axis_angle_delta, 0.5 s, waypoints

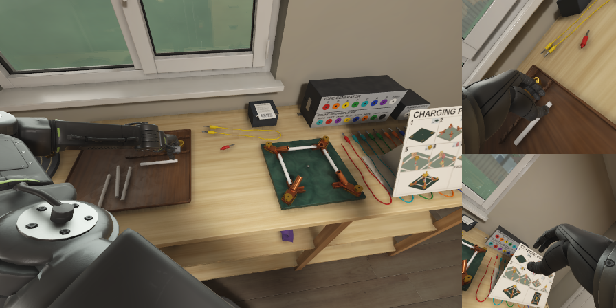R 511 -288 371, 58 27 -76, 69 32 64, 28, tips 13 19 105, 20 59 105, 5 60 105, -8 34 55, -18 33 50. L 431 487 70, 1 0 -100, -89 -45 -1, 19, tips 12 -24 104, 20 -55 106, 5 -56 106, -8 -34 55, -18 -33 50. Base. Head 32 48. Camera 119 42 630, 57 36 -74, 53 -85 0

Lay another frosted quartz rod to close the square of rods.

right position: 0.0 0.0 0.0; thumb: 0.0 0.0 0.0; index: 0.0 -0.1 0.0; ring: 0.0 0.0 -0.1; little: 0.0 0.0 0.0
left position: -3.2 6.9 -0.9; rotation: -0.03 0.03 1.00 12.6; gripper: 1.9; thumb: 0.0 0.0 0.0; index: 0.0 0.0 0.0; middle: 0.0 0.0 0.0; ring: 0.0 0.0 0.0; little: 0.0 0.0 0.0
